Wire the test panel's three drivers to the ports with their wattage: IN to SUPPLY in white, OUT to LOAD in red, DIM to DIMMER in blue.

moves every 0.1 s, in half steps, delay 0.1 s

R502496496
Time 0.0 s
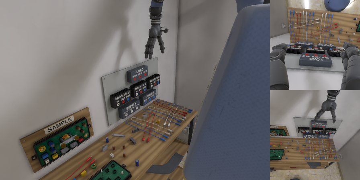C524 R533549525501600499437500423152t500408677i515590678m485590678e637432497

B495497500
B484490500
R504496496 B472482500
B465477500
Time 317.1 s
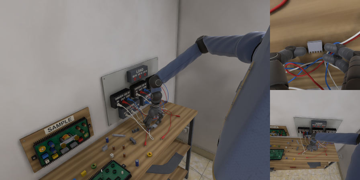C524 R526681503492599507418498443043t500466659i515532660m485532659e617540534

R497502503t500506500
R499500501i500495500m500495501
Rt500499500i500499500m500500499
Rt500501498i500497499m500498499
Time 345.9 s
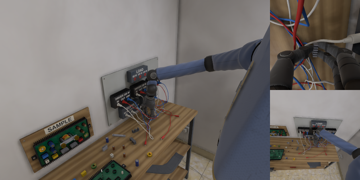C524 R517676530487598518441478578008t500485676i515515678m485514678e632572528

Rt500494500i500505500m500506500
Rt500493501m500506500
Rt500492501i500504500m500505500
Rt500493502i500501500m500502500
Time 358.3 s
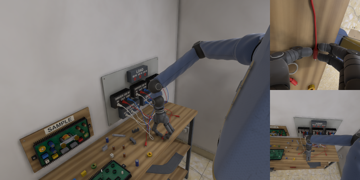C524 R540681470512598482581479445013t500482658i515517660m485517660e612548533

Rt500503500i500496500m500496500
Rt500504500m500495500
Ri500495500
Rt500503501i500495500m500501500
R500500497501500499500t500498500i500495500
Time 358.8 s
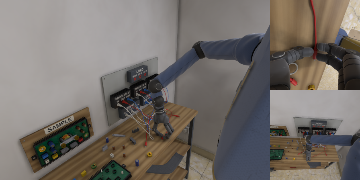C524 R540681470512598482581480445006t500485658i515513660m485514660e612548533

Ri500495500
Rt500502499i500498499m500497499
hold
R500496497
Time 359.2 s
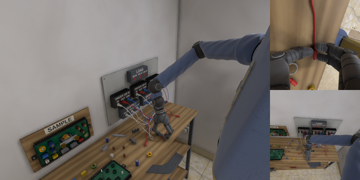C524 R540681470513598482581480445005t500485658i515510660m485515660e611548533

R501486499
R501474499
R500456500500502500500t500503499i500498499m500497499
R498440504500506500500
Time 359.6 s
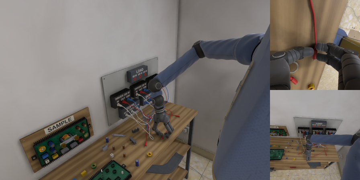C524 R540679470513598482581480445004t500486658i515510660m485514660e612547533

R500422511501512501500t500504498i500497498e529456508
R499408517501518501500m500496498e545446510
R499394523500524503500t500505497i500496498m500495498e553448508
R500386530501528501500
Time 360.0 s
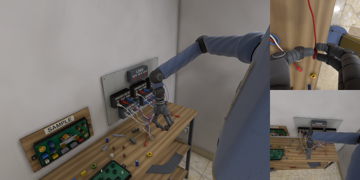C524 R540661473509598482575481436004t500486658i515510660m485514660e622535535

R500384538503532503500
R501384543503534503500t500506496i500495497m500494497
R500386547501534501500e562444500
R501390551503536500500t500507496i500494497m500493497
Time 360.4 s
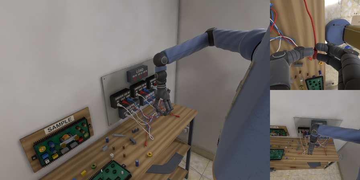C524 R540636483502598482557484420004t500486658i515510660m485514660e636523535

R499394555504540502500
R499398561504542502500t500508495i500493496
R502404567504544502500t500509495m500492496
R500410571506546500500e539468492
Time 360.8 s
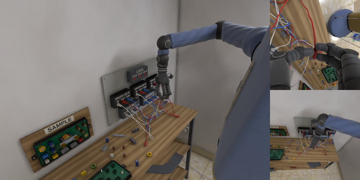C524 R540616494496599485535487407003t500486658i515510660m485514660e645517534

R498418578507550502500e536472491
R496424580508552500500t500510494i500491495m500491495e526468492
R493438583508556500500e514462492
R488450587508558500500t500511493m500490495e503456492
